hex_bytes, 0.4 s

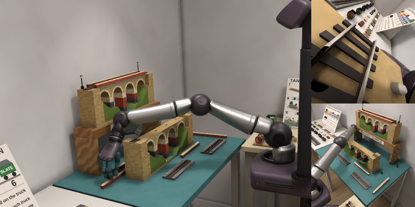R -218 612 1362, 0 100 0, -49 0 -87, 23, tips 15 28 124, 24 66 125, 6 66 125, -10 40 66, -22 39 60. Camera 643, -1 23 97, 100 6 0

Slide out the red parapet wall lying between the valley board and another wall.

8BB84C5E181280A88D4AA7FD6B77F77F892B7FA800928800800800800800800800
